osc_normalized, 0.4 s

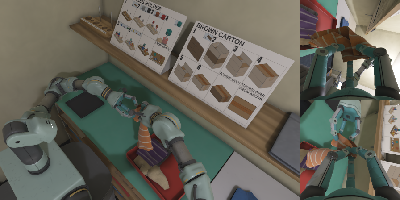R 462 -43 394, 32 78 -54, 89 -5 46, 1, tips 0 -5 148, 7 6 147, -8 9 148. L 468 20 320, 29 -91 -29, 66 -3 75, 34, tips 0 26 147, 21 -12 146, -21 -12 146. Base. Camera 47 -437 1043, 53 46 -71, 70 -71 6

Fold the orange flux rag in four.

[0.000, 0.000, 0.000, 0.000, 0.000, 0.000, 0.45, 0.000, 0.000, 0.000, 0.000, 0.000, 0.000, 0.000, 0.000, 0.000, 0.047, 0.001, 0.027, 0.000, 0.000, 0.000, 1.00, 0.000, -0.113, -0.052, -0.143, 0.080, -0.076, 0.147, 0.090, -0.076, 0.000, 0.000, 0.000]
